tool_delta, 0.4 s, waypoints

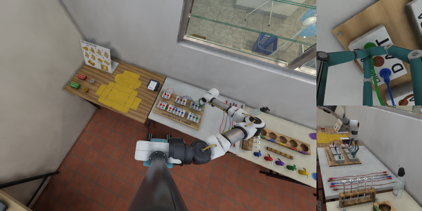R 461 1124 434, 0 100 1, -99 0 -13, 1, tips 0 -6 199, 8 0 196, -7 0 196. Base. Camera 1206, 0 93 36, 100 0 0

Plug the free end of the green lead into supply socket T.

R504501506499501500499t500502499i498503502m501504502 B500500500
